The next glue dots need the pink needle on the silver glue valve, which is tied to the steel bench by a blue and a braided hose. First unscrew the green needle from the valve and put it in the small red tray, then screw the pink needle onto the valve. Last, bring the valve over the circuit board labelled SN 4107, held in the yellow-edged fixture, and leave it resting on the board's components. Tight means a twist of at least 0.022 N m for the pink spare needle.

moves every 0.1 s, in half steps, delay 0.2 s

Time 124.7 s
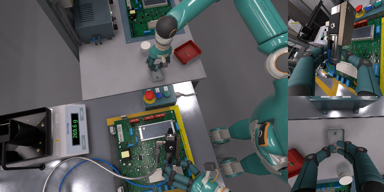C569 R504671353490599494403489480004t500489646i512510646m488510647e572605395 L512647247426546549565565538022t500520645i512481646m488481646e577648152

R502522499
R502516499
R500508500
R500504500
hold
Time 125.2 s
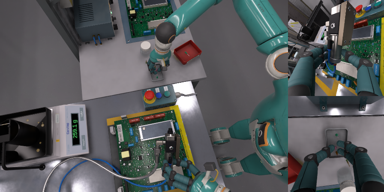C569 R504678353490599494403489480004t500489646i512510646m488510647e571607395 L512647247426546549565565538022t500520645i512481646m488481646e577648152

hold
R502500499
hold
hold
R501502502
R501506504
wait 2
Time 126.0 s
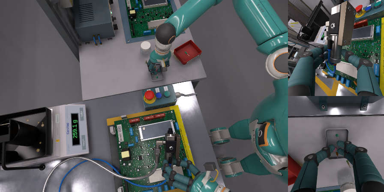C569 R504679353490599495403490480004t500489646i512510646m488510647e571607395 L512647247426546549565565538022t500520645i512481646m488481646e577648152

Rt500499500
hold
Rt500504500i500496500m500495500
Ri500495500m500494499
Ri500495500
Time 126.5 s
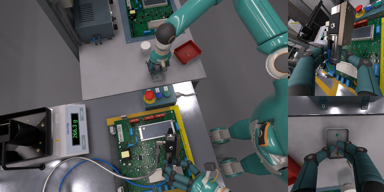C569 R504679353490599495403490480003t500489645i512510647m488510647e571607395 L512647247426546549565565538022t500520645i512481646m488481646e577648152

Ri500499499m500498499
Rt500502499i500498499m500497499
Ri500499499
Rt500502499i500498500
hold
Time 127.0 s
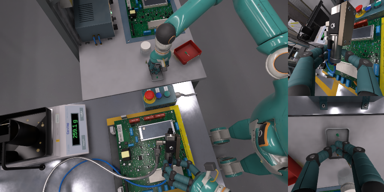C569 R504679353490599495403490480000t500493645i512505646m488505646e571607395 L512647247426546549565565538022t500520645i512481646m488481646e577648152

hold
hold
hold
R499498498
hold
R499500496
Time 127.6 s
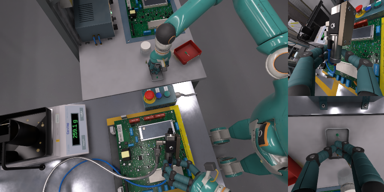C569 R504679353490599495403490480000t500493645i512504646m488505646e571607395 L512647247426546549565565538022t500520645i512481646m488481646e577648152

R499500496
R499500496
R499500496
hold
hold
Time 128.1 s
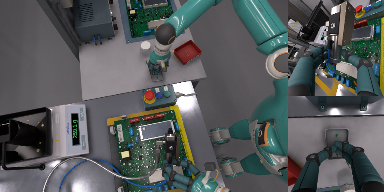C569 R504679353490599495403489480000t500493645i512504646m488505646e571607395 L512647247426546549565565538022t500520645i512481646m488481646e577648152

R500500500
hold
hold
hold
hold
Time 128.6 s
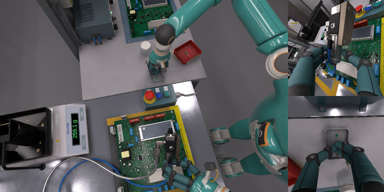C569 R504679352490599495403489480000t500493645i512504646m488504646e570608395 L512647247426546549565565538022t500520645i512481646m488481646e577648152

R499498498
hold
R499500496
hold
hold
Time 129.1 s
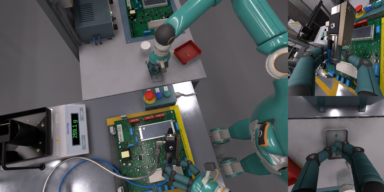C569 R504679352490599494403490480000t500494645i512504646m488504646e570608395 L512647247426546549565565538022t500520645i512481646m488481646e577648152

R500500500
hold
hold
hold
R499500498500510500500
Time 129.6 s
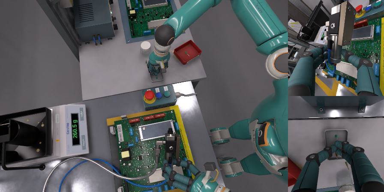C569 R503679351490599495403490480000t500494645i512504646m488504646e570608395 L512647247426546549565565538022t500520645i512481646m488481646e577648152

R499498496500522500500
R501498496500524500500
R501500496500524500500
R501500496500522500500
R501500496500520500500
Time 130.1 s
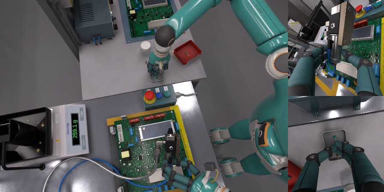C569 R503679351490599496401490494000t500494645i512504646m488504646e569608395 L512647247426546549565565538022t500520645i512481646m488481646e577648152

R499500498500514500500
hold
R500500500500502500500
hold
hold
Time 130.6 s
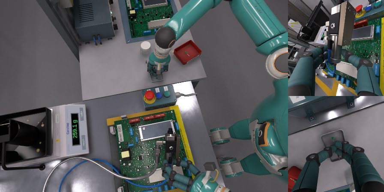C569 R503679350489599497401490507000t500494645i512504646m488504646e569609395 L512647247426546549565565538022t500520645i512481646m488481646e577648153

R501500497500508500500
R501500496500516500500
R499500496500520500500
R499498496500520500500
R501498496500520500500
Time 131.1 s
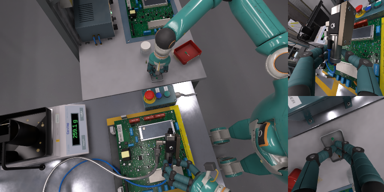C569 R503679350489599498402490515000t500494645i512504646m488504646e568609394 L512647247426546549565565538022t500520645i512481646m488481646e577648152

R501500496500518500500
R499500498500512500500
hold
R500498500
R502496499
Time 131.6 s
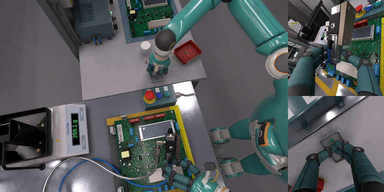C569 R503679349489599500405490530000t500494645i512504646m488504646e567610394 L512647247426546549565565538022t500520645i512481646m488481646e577648153

R502496499
R501496502
hold
hold
hold
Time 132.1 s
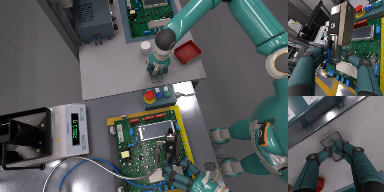C569 R503678349489599499405490530000t500494645i512504646m488504646e567610394 L512647247426546549565565538022t500520645i512481646m488481646e577648152

R500496500
R500490500
R500486500
R503486501
R507490502
R513494506
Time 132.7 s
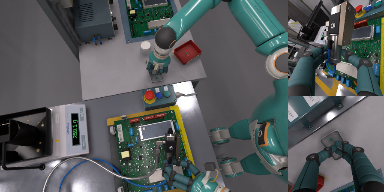C569 R503676349489599500405490530000t500494645i512504646m488504646e567609394 L512647247426546549565565538022t500520645i512481646m488481646e577648152

R521498512
R528500516
R534500520
R537500523
R537502523
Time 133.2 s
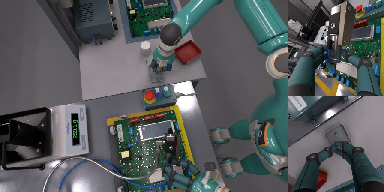C569 R507675351489599500405490530000t500494645i512504646m488504646e572606396 L512647247426546549565565538022t500520645i512481646m488481646e577648152

R534502520
R527506516t500502499
R521510512
R513514506
R508518504m500499500
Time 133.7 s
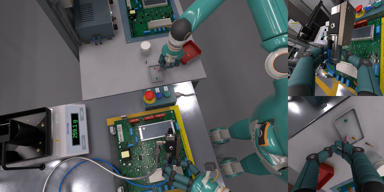C569 R516676357489599500405489530000t500494645i512504646m488504646e582598397 L512647247426546549565565538022t500520645i512481646m488481646e577648152

R503514501
R500508500
R500504500
hold
hold
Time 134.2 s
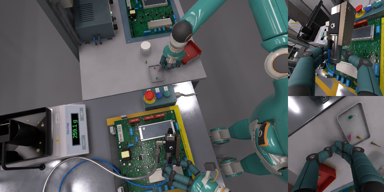C569 R518680358489599500405489530000t500494644i512504646m488504646e583598397 L512647247426546549565565538022t500520645i512481646m488481646e577648152

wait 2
R502472499t500499500i500502500m500502500
R504446499500504500500t500487501i500514501m500513501
R501448496499516498500t500479502i500521501m500524501
R496466493500528494500t500473500i500527500m500528500
R489484493500534494500t500480500i500521500
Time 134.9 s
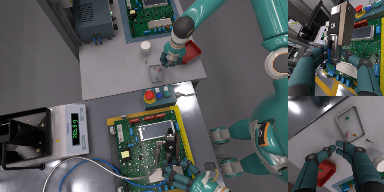C569 R518672358489599500406489532005t500488645i512511647m488510647e584596397 L512647247426546549565565538022t500520645i512481646m488481646e577648153

R489496491498536494500
R491500491498536494500m500505500
R491498491499536496500
R489500493499534496500
R489500493498534494500
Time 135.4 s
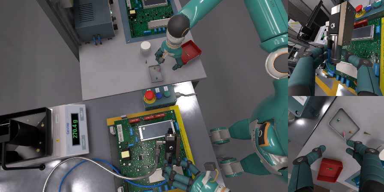C569 R516669355495600501421495561053t500464646i512535647m488534647e580599397 L512647247426546549565565538022t500520645i512481646m488481646e577648153

R489500491498536494500
R489502491499534496500
R492514494499528496500
R496526495499520498500
R499526498
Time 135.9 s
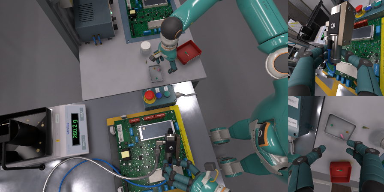C569 R513670354499600500443499582053t500464646i512535647m488535647e574604396 L512647247426546549565565538022t500520645i512481646m488481646e577648153

R500522500500502500500
R500514500
hold
R502502499
hold
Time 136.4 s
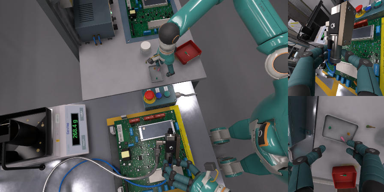C569 R512676353500600500450500587053t500464646i512535647m488535647e572606396 L512647247426546549565565538022t500520645i512481646m488481646e577648153

hold
hold
R502506499500494500500
R504512501500490500500
R506514500500492500500
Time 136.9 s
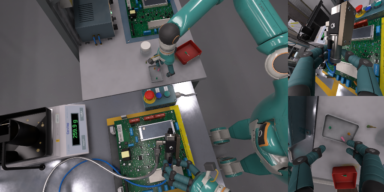C569 R513676353500600500450500586053t500464646i512535647m488535647e572606396 L512647247426546549565565538022t500520645i512481646m488481646e577648152

R504510501500494500500
R502506499
R499504498500500500500
R499502496500506500500e494494496
R498500494500510500500e492496494
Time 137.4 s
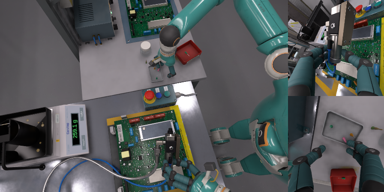C569 R513679353500600500445500583053t500464646i512535647m488535647e572607396 L512647247426546549565565538022t500520645i512481646m488481646e577648152

R499496490500512500500
R501500491500514500500
R499500492500512500500
R499500490500512500500
R497498491500514500500
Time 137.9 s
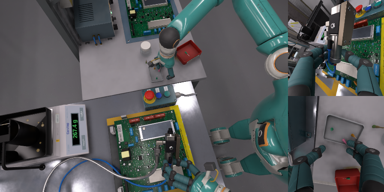C569 R513679351500600500454500589054t500464646i512535647m488535647e571607395 L512647247426546549565565538022t500520645i512481646m488481646e577648153

R499500490500512500500
R499500492500512500500
R499498492500510500500
R499498496500506500500
hold
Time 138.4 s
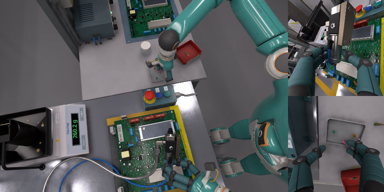C569 R512679348500600500464500593054t500464646i512535647m488535647e569608395 L512647247426546549565565538022t500520645i512481646m488481646e577648152

R501498502
R501492502
R501480502
R499470503
R499466503
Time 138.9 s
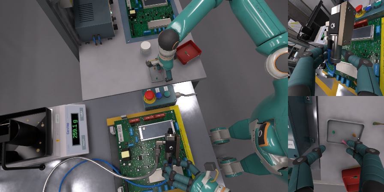C569 R512678348501600500466500594054t500464646i512535647m488535647e569608394 L512647247426546549565565538022t500520645i512481646m488481646e577648152

R501466502
R500476500
R500488500
hold
R502498499
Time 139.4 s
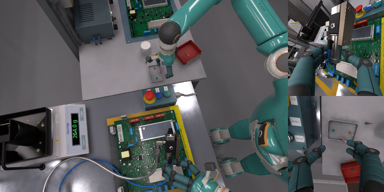C569 R512670349500600500466500594054t500464646i512535647m488535647e570606395 L512647247426546549565565538022t500520645i512481646m488481646e577648152

hold
hold
R500500500
hold
hold
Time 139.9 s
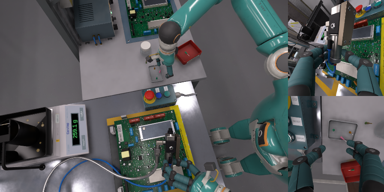C569 R512669349500600500466501594054t500464646i512535647m488535647e570606394 L512647247426546549565565538022t500520645i512481646m488481646e577648152

R504510501
R509520501501502502500
R509526501
R507526502
R504520501
R503512501
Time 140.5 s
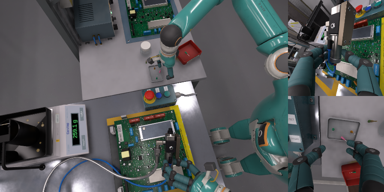C569 R513674349500600500467500594054t500464646i512535647m488535647e571606395 L512647247426546549565565538022t500520645i512481646m488481646e577648152

R500506500
R502504499
R504502499
R506500498
R505498496
